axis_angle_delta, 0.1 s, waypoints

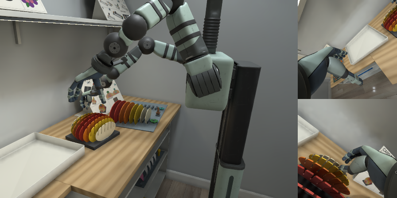R 682 -93 173, 17 11 -98, 93 -33 12, 13, tips 12 26 105, 20 52 105, 6 52 105, -8 34 55. L 439 351 385, 0 0 -100, -100 0 0, 81, tips 13 10 103, 18 -89 104, 3 -89 105, -11 -90 102. Base. Camera 142 951 607, 16 -94 -31, -98 -18 4

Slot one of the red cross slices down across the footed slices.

right position: 0.1 0.0 0.7; rotation: -0.04 0.99 -0.13 0.1; gripper: 1.2; thumb: 0.0 0.1 0.0; index: 0.0 0.1 0.0; middle: 0.0 0.0 0.0; ring: 0.0 0.0 0.0
left position: 0.1 0.0 0.0
base: 0.0 0.0 0.0
